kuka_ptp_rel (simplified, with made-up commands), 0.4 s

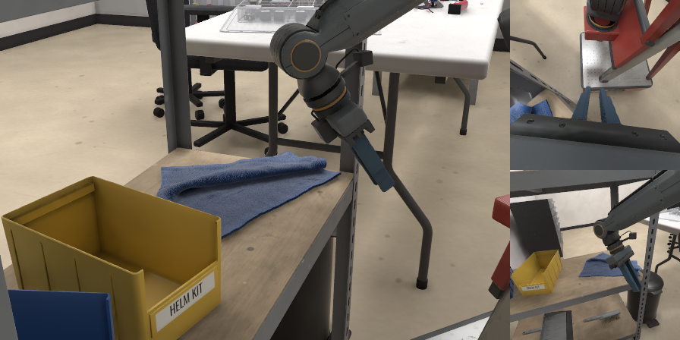R joints -78 13 106 2 94 -3, 257 366 609, -14 -53 -84, -98 19 5, 22. Torso joints 128. Camera -504 953 1039, 83 -38 -40, -42 -91 -1

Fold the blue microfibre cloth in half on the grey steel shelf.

PTP_REL {A1 2.18, A2 10.77, A3 -14.23, A4 -2.58, A5 11.14, A6 -14.27}
